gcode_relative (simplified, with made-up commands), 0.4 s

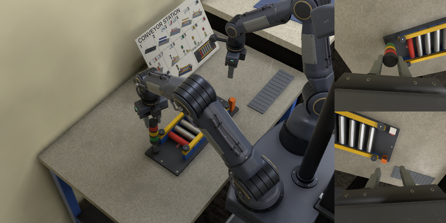R 431 -220 217, 0 0 -100, 40 -91 0, 48. L 509 171 209, 0 0 -100, -36 -93 0, 35. Base. Camera -192 850 1447, 43 -47 -77, -76 -65 -3

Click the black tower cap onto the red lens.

T1 G91 G1 X-0.4 Y0.2 Z0.2
T2 G91 G1 X-0.2 Y0.0 Z-0.9 A-0.1 B0.1 C0.0 S46.9
